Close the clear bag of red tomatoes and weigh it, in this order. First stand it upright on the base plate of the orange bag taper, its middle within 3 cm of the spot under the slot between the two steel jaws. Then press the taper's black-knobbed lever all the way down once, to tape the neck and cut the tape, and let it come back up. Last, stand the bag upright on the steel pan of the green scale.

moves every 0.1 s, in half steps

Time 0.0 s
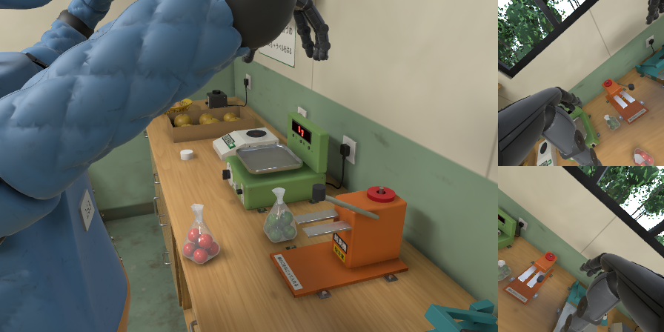C524 R516527426500600500596500529096t517487622i529606624m506607625r482607621e500501343 L470526499500600500404500471096t517513622i529394623m506393625r482393621e391523523

R498498497 L498498497r500501500
L496508495t500495502i499506501m500506500r501506500
L498526494500502497500t500489502i499511501m500512500r501512500
L497554492501504494500i499511501m500512500r501512500
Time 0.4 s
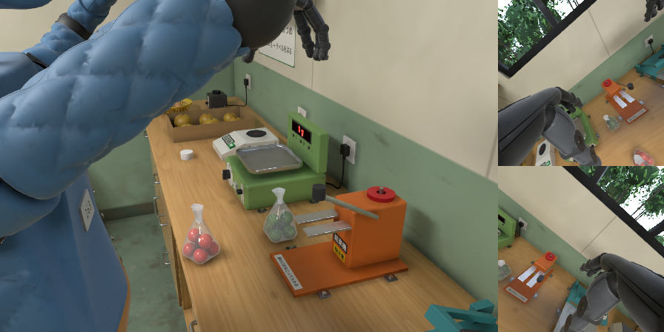C524 R517527426500600500596500529096t517487622i529606624m506607625r482607621e500501343 L470531499502600500404502472086t517505624i528403625m506402625r483402621e390525524

L496582491501506494500t500489500i499512500m500512500r501512500
L497598490502508493500t500490500i500505500m500510500r500505500
L497604490501508492500t500492500i500504500m500505500r500505500
L496604488501508492500i500504500m500504500r500504500
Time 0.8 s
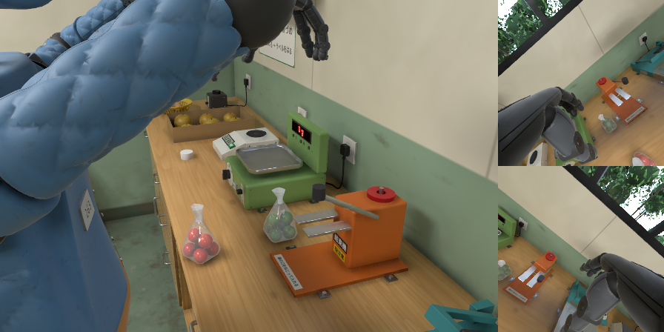C524 R516527426500600500596500529096t517487622i529606624m506607625r482607621e500501343 L470553497507600501403507477066t517494624i527411625m506412625r484411621e381537524

L493606488501508492500t500496500i500503500m500501500
L495606489501508492500t500484499i499509500m500505499
L495606489501508492500t500498500i500502500m500501500r500501500e451544484
L493606490501508492500t500489499i499507500m500504500e455540483
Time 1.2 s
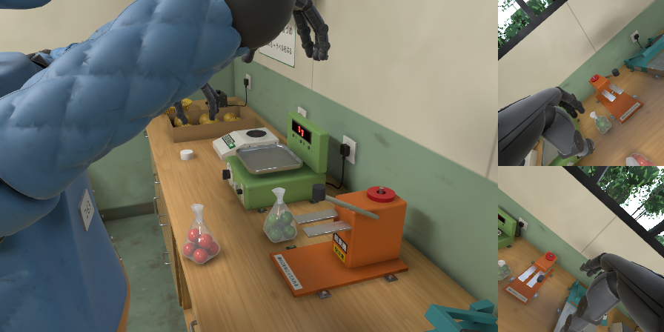C524 R516527426500600500596500529096t517487622i529606624m506607625r482607621e500501343 L470578495513599502402513484053t517486624i527417625m506415624r484413621e370547522

L493604490500510490500t500508500i500497500m500499501e459532481
L491606491500510490500e460520482
L489606491502508489500m500498500e467512485
L487606492503508490500e482498493
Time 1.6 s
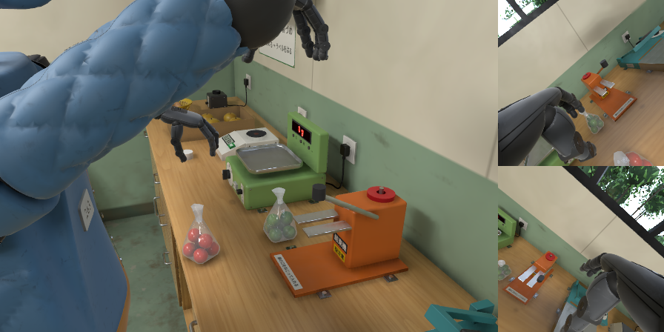C524 R516527426500600500596500529096t517487622i529606624m506607625r482607621e500501343 L468602494521598501403521490060t517492624i527415625m506414625r484414621e361553518

L489604491503510490500e502486503
R499498496 L490600493503508490500e523484511
L491594491502506493500e537490517
L492574493e540494518
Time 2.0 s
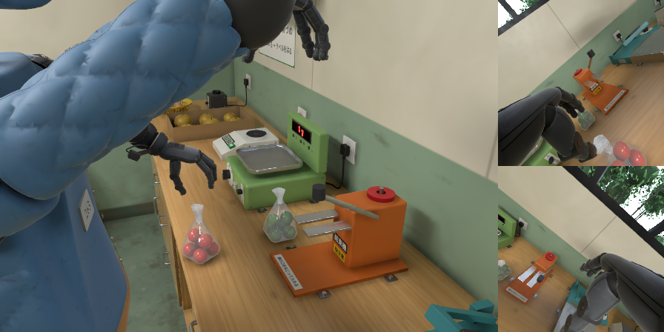C524 R517527426500600500596500529096t517487622i529606624m506607625r482607621e500502343 L466624493525597501403525496061t517492624i527415625m506414625r484414621e365550519

L495548496e535496514
L498524497
hold
hold
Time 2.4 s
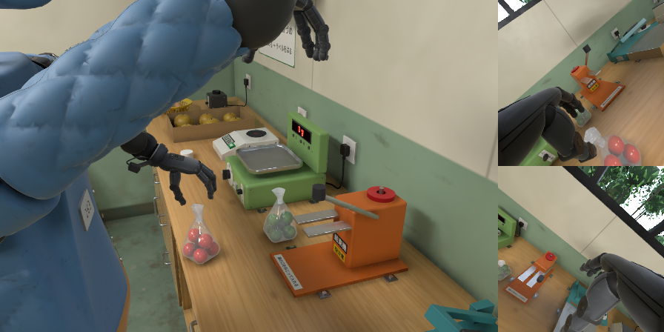C524 R516527426500600500596500529096t517487622i529606624m506607625r482607621e500502343 L466629492526597501403526496061t517492624i527415625m506414625r484414621e370549521

L499496498
hold
L499500498t500496500i500503500m500503500r500503500
L499510498t500495500i500504500m500505500r500505500
L496520498t500495500i500504500m500505500
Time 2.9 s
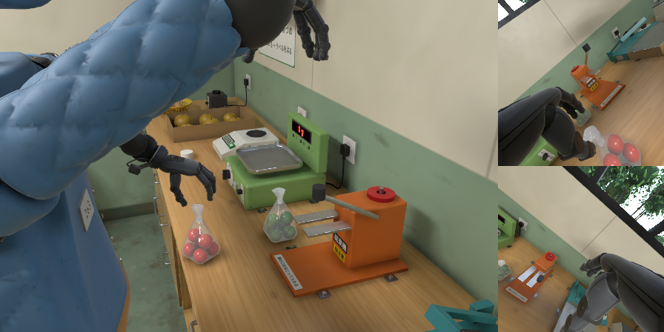C524 R516527426500600500596500529096t517487622i529606624m506607625r482607621e500502343 L466631493526597501403526496055t517489624i527418625m506418625r484417621e371549522

L496532498500502500500t500496500i500505500m500505500r500505500
L497538500t500496500i500505500m500505500r500505500
L499532498t500496500i500505500m500505500r500505500
L499520496t500496500i499505500m500505500r500505500
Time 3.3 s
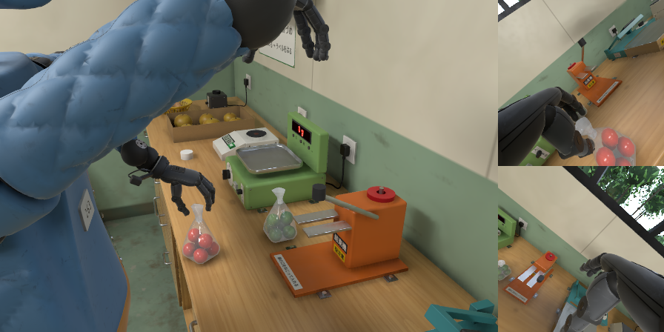C524 R517527426500600500596500529096t517487622i529606624m506607625r482607621e500502343 L465639493526597501403526497044t517484624i526423625m506424625r485423621e378549524

L499508496t500496500i499506500m500505500r500505500
L499500496499500498500t500496500i499506500m500505500r500505500
L498496497t500496500i499506500m500505500r500505500
Lt500496500i499506500m500505500r500505500
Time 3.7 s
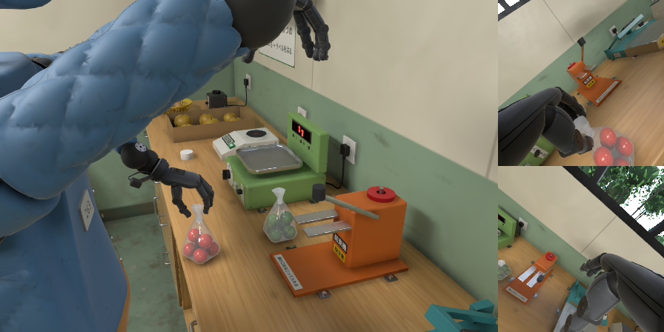C524 R516527426500600500596500529096t517487622i529606624m506607625r482607621e500501343 L465640492526596500404526497033t517480624i526431625m506430625r485429621e380549524

L499496498t500496500i499506500m500505500r500505500
Lt500495500i499506500m500505500r500505500
Lt500495500i499506500m500505500r500505500
Lt500495500i499506500m500505500r500505500
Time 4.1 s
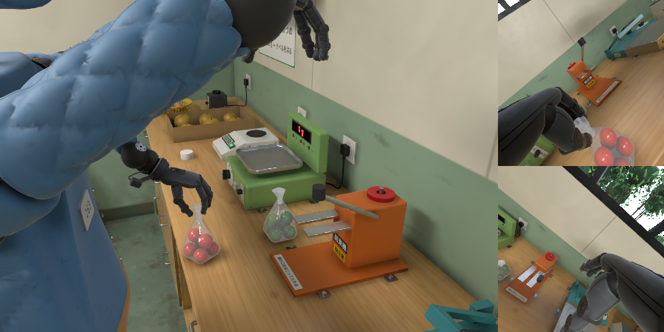C524 R517527426500600500596500529096t517487622i529606624m506607625r482607621e500501343 L465640493526596500404526497021t517474624i525438625m506436625r486435621e380549524

Lt500495500i499507500m500501500r500505500
Lt500495500i499507500r500505500
Lt500498499i500503499m500502499r501507500
Lt500494499i500504498m500504499r501507500
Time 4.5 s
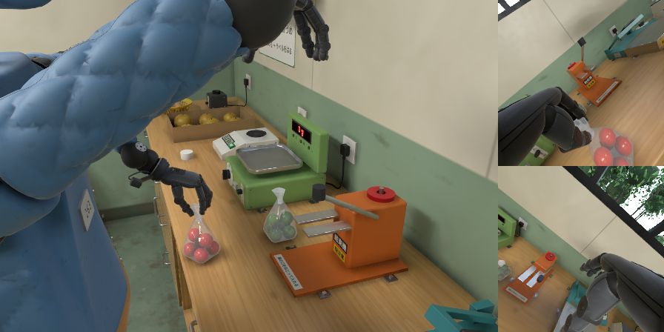C524 R517527426500600500596500529096t517487622i529606624m506607625r482607621e500501343 L465640493526596500404526497016t517472624i524442626m506437625r486442621e380549524

Lt501490497i500506497m500505498
Lt501488497i499507497
Lt501488497i499508498m500505499
Li499508497r500501500
hold
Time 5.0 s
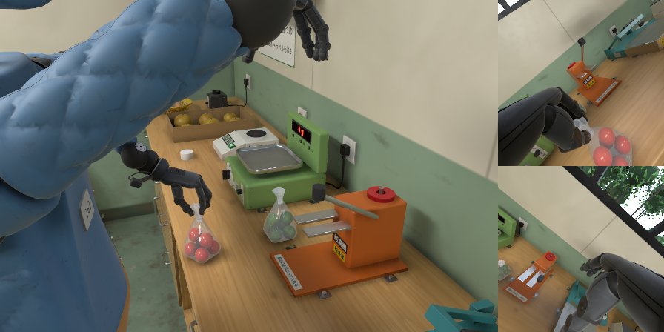C524 R517527426500600500596500529096t517487622i529606624m506607625r482607621e500501343 L465640493526597500404526497013t516470623i524442625m506439625r487446621e380549524

Lt502489497
hold
hold
L498494497
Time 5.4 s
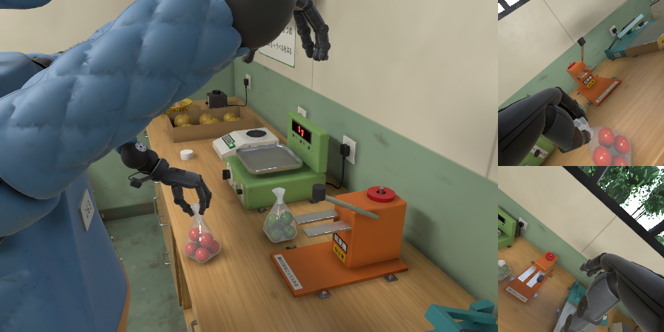C524 R516527426500600500596500529096t517487622i529606624m506607625r482607621e500501343 L465640493526597500404526497012t517470623i524443625m506440625r487447621e380549524

L498492497
hold
hold
hold
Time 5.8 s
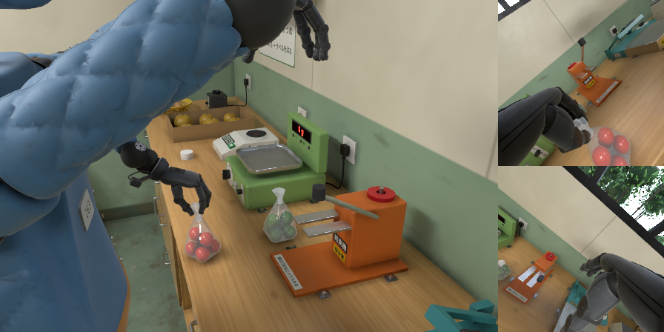C524 R516527426500600500596500529096t517487622i529606624m506607625r482607621e500501343 L465639492526596500404526497012t517470623i524443625m506440625r487447621e380549524

L499478496
L501460494502496499500
L518456487502488499500
L541464478501482502500e555496512
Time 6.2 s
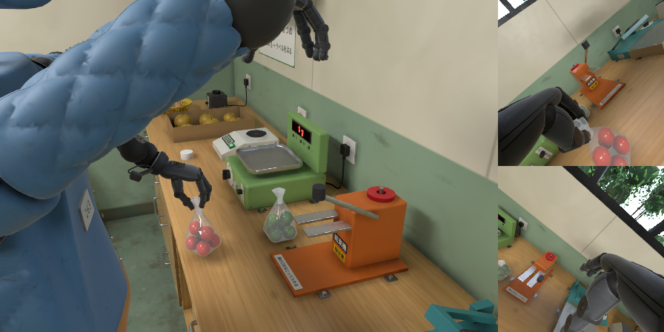C524 R516527426500600500596500529096t517487622i529606624m506607625r482607621e500501343 L467633492527596502404527493012t517470623i524443625m506440625r487447621e377549524

L568480465501482502500e601504516
L587492454500488500500e624524507
L597498447500490500500e628532499
L597496447502490499500
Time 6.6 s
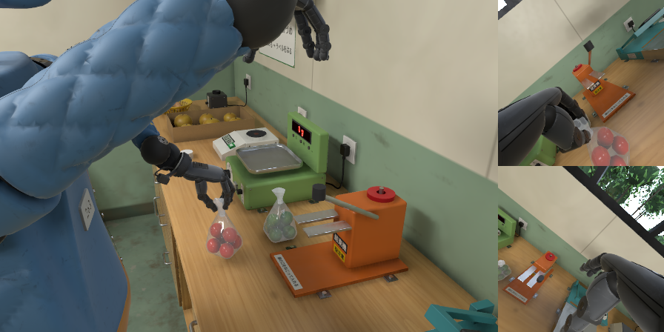C524 R517527426500600500596500529096t517487622i529606624m506607625r482607621e500501343 L485632483525597505405525482012t517470623i524443625m506440625r487447621e402553525

L596496448500492497500
L595496451500492497500
L593498457502492499500
L591498461500492500500e595510458
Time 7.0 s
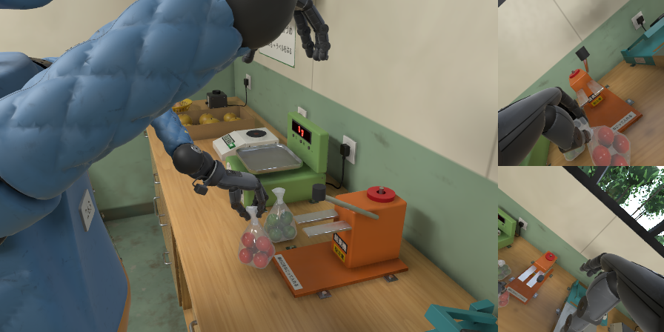C524 R517527426500600500596500529096t517487622i529606624m506607625r482607621e500501343 L506632473525597506406526476012t517470623i524443625m506440625r487447621e427557519

L586500472500494500500e581506458
L579502482500496497500e565504463
L557504490500496497500
L536502496
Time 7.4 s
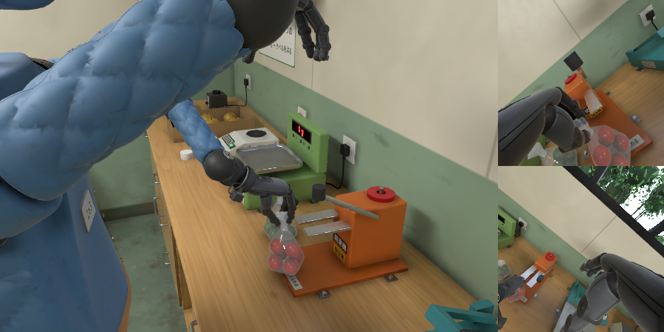C524 R517527426500600500596500529096t517487622i529606624m506607625r482607621e500502343 L523634469525597507408526472012t517470623i524443625m506440625r487447621e441559511

L516498498
hold
hold
hold
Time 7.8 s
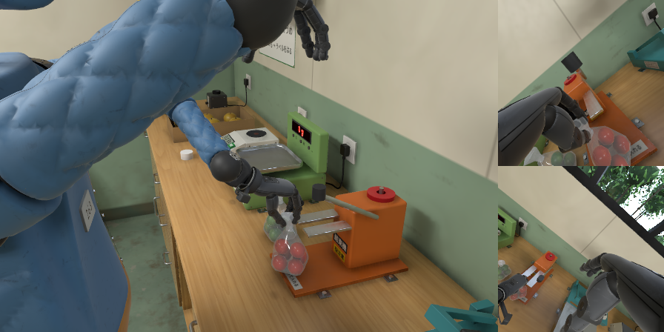C524 R516527426500600500596500529096t517487622i529606624m506607625r482607621e500501343 L526634469525596507408526472012t517470623i524443625m506440625r487447621e442559510

L510500500
L521504502501498502500
L531502505
L539500509t503489497i499507498m500503498
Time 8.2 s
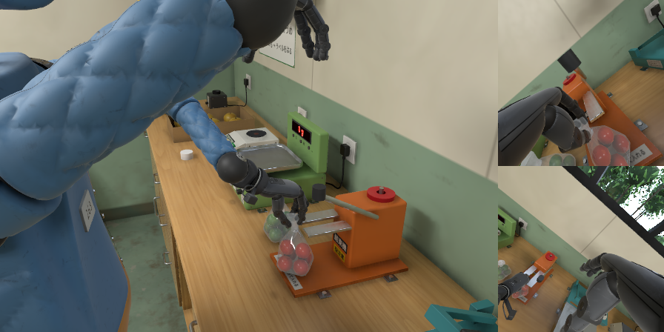C524 R517527426500600500596500529096t517487622i529606624m506607625r482607621e500501343 L530636470524597508408526471012t517470623i524443625m506440625r487447621e445560508

L541498509e523498481
L537496510e523498481
L526496506e517500485
L514500502e512504489
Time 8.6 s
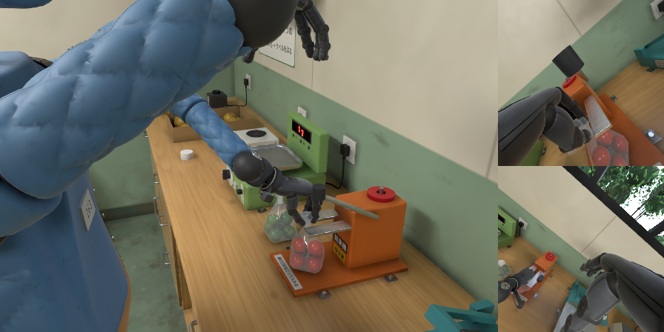C524 R517527426500600500596500529096t517487622i529606624m506607625r482607621e500501343 L538636472524597508408526471012t518470623i524442625m506440624r487447621e449560505

L504500499e508500494
hold
hold
hold
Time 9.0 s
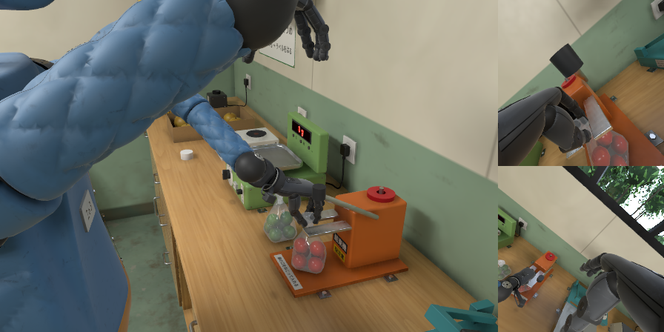C524 R517527426500600500596500529096t517487622i529606624m506607625r482607621e500501343 L539637472524597508408526472011t518469623i524442625m506441624r487447621e449559504

hold
L499496498t501495499i500504499m500501500
Lt500501500i500501500m500501500
L498494497i500499500m500499500r500499500
Lt500501500i500498500m500498500r500498500
Lt500501500i500497500m500497500r500497500
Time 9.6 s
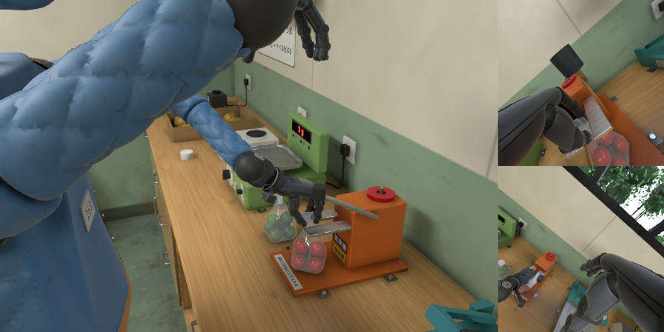C524 R517527426500600500596500529096t517487622i529606624m506607625r482607621e500501343 L539637472524597508408526472016t518472623i525440625m506438625r487445621e449559504

L496494498t500502500i500497500m500497500r500496500
L496492498t500508500i501489500m500491500r499492499
Lt500513500i502484499m500484499r498480500
L498494497t499517500i502481499m500480499r498477500
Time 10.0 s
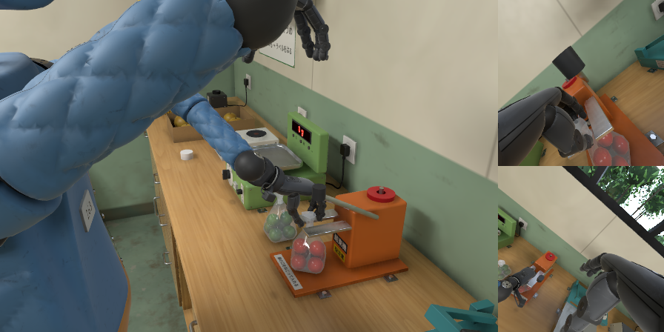C524 R516527426500600500596500529096t517487622i529606624m506607625r482607621e500501343 L539636472525597508408526471038t518481624i526427625m506426624r485431621e449559505

L498494497i501486500m500486500
L498492497t499506500m500494500r499490500
L498490497t500502500
L499478498
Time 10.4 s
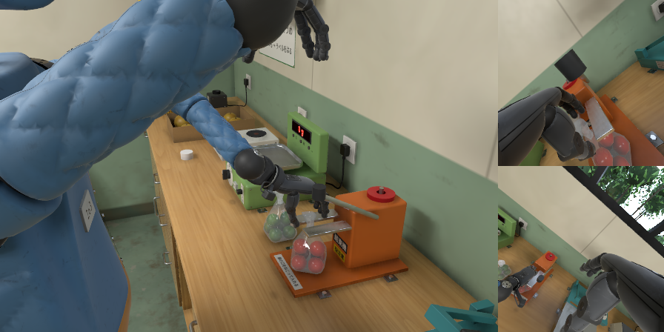C524 R517527426500600500596500529096t517487622i529606624m506607625r482607621e500501343 L539634472524597508408526472057t517490624i527417625m506416624r484417621e449559505

L499466498r500499500
L498464497
L496472498
L497482500
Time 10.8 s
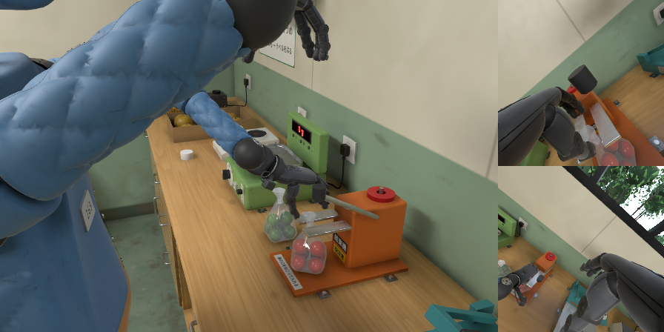C524 R516527426500600500596500529096t517487622i529606624m506607625r482607621e500501343 L539628472525597508408526472057t517490624i527417625m506416624r484417621e448555506

hold
hold
hold
L498480497t500495500i500504500m500505501r500505500
L496460498
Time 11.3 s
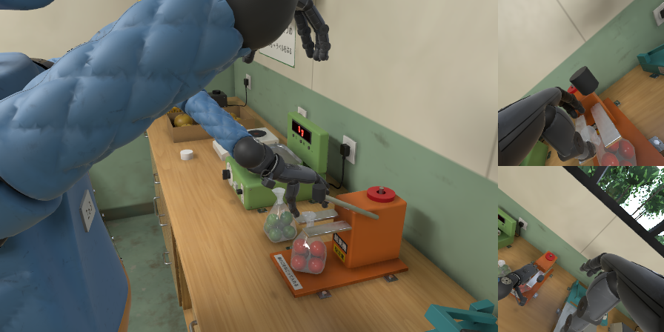C524 R517527426500600500596500529096t517487622i529606624m506607625r482607621e500501343 L539625472525597508408526472053t517488624i527419625m506418625r484419621e447553507

L494440499t500495500i500504499m500505500r500505500e496462508
L495428496498500501500t500496500i500505500m500505500r500505500e496454508
L498422497498500507500t500496500i500505500m500506500r500505500e500452503
L499426496497500512500t500496500i500505500m500505500r500505500e504450499
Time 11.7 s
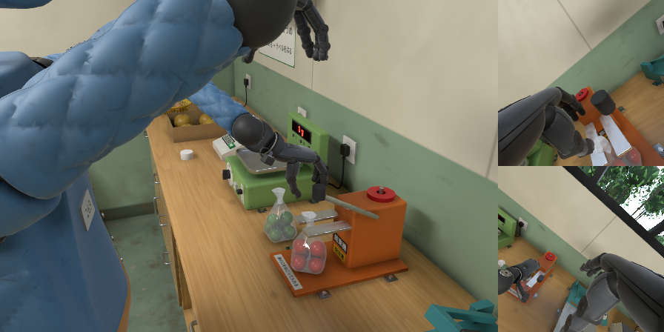C524 R516527426500600500596500529096t517487622i529606624m506607625r482607621e500501343 L538612472522597507407523471043t517484624i526424625m506424625r485424621e446545509

Re500504500 L506424491496500518500t500496500i499506500m500505500r500505500
L505430484494502522500t500496500i499505500m500505500r500505500
L511436467495500516500t500496500i500505500m500505500r500505500
L505466449497500512500t500496500i499506500m500506500r500505500
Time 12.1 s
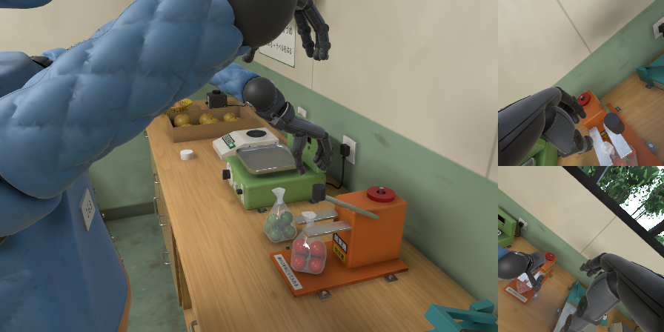C524 R516527426500600500596500529096t517487622i529606623m506607625r482607621e500501343 L539598469509600503405510471032t517479624i526430625m506430625r485430621e449534506

L508482440t500496500i499506500m500506500r500505500
L508502443t500495500i499506500m500506500r500505500
L503520460t500495500i499506500m500506500r500505500
L499534481t500495500i499506500m500506500r500505500
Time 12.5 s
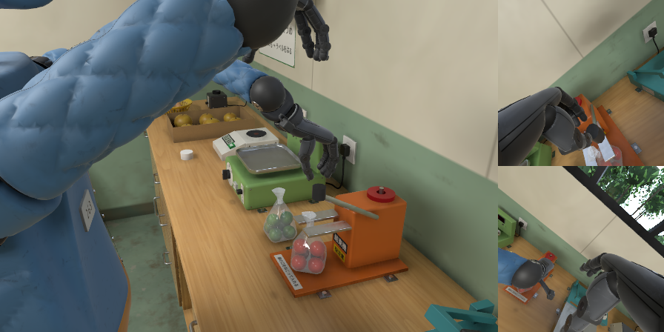C524 R517527425500600500596500529096t517487622i529606623m506607625r482607621e500501343 L541598458507600502405507471020t517474624i525438625m506438625r486437621e455534500

L486542491501500494500t500495500i499506500m500506500r500505500
L476546490503500488500t500495500i499506500m500506500r500506500
L471546491505500486500t500495500i499506500m500506500r500506500
L469550491505500486500t500495500i499506500m500505500r501506500e496532505
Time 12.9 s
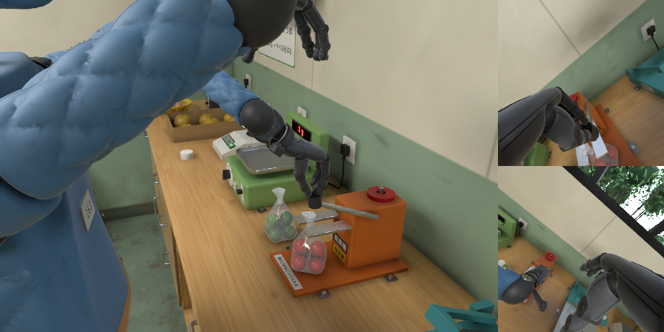C524 R516527426500600500596500529096t517487622i529606623m506607625r482607621e500501343 L538608456514599504405515471007t517468624i524444625m506445625r487443621e455540501

L471552491505500484500t500494500r500505500e495534506
L474554492505500484500t500494500i500503499
L477558492505500484500t500494500
L481556494505500484500t500494500
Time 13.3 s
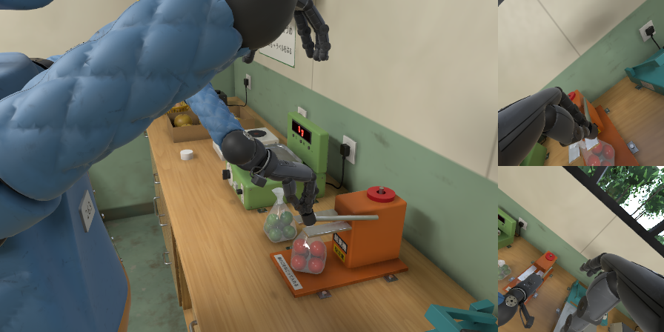C524 R517527426500600500596500529096t517487622i529606623m506607625r482607621e500501343 L533619454526596508408528472000t517462624i524450625m506449625r487448621e454549502

L482554496505500486500t500495499i500500499m500501500
L485550496503500488500e502542489
L490542497503500490500t501497499i500499500m500500499
L494532499502500493500t501496499i500499500m500499500
